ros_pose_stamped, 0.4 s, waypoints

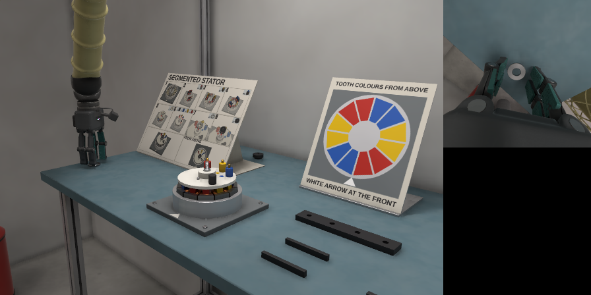R 618 266 30, 0 0 -100, -82 -57 0, 48. Base. Camera 92 -854 368, 67 70 -26, 72 -69 0
pose: {position: {x: 0.6180, y: 0.2660, z: 0.0295}, orientation: {x: -0.885, y: 0.466, z: -0.002, w: 0.001}}
gripper: {position: 0.0483}
base: {forward: 0.0000, left: 0.0000, turn_left: 0.000}

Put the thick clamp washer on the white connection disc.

pose: {position: {x: 0.6184, y: 0.2654, z: 0.0176}, orientation: {x: -0.885, y: 0.466, z: -0.002, w: 0.001}}
